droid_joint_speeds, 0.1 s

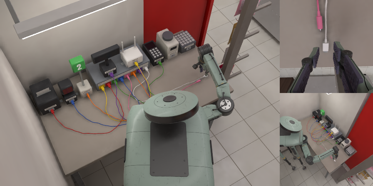R joints 79 103 -76 98 94 -100 81, 688 -279 67, 9 -16 -98, 88 47 0, 31. Torso joints 572. Base. Camera -577 99 1771, 54 2 -84, 3 -100 -1

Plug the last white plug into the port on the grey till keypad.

[0.00, 0.00, 0.00, -0.01, -0.01, 0.00, 0.03, 0.74, 0.000, 0.000, 0.000, 0.00]
